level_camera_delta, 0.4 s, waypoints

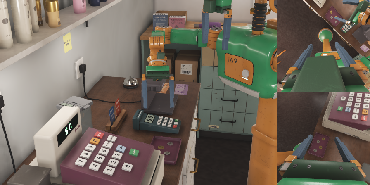R 57 534 1114, 0 79 -62, -100 0 0, 80. L 230 307 1080, 0 100 0, -52 0 86, 80. Camera 728, -1 40 92, 100 2 0

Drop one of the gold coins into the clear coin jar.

R501514472504519497500 L500500500500500500500
